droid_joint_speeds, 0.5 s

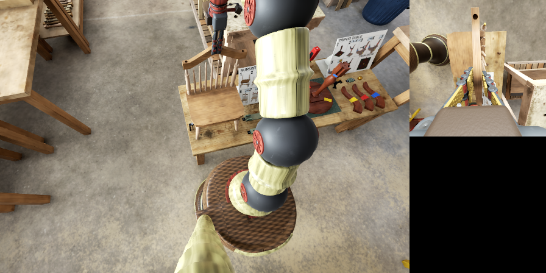R joints 2 21 22 74 0 63 -93, 689 -26 612, 0 0 -100, 100 1 0, 20. Torso joints 330. Base. Camera 35 179 1236, 35 -8 -93, -23 -97 0

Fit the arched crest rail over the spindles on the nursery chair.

[-0.01, 0.13, -0.04, -0.14, 0.00, 0.05, 0.01, 1.00, 0.000, 0.000, 0.000, 0.000]
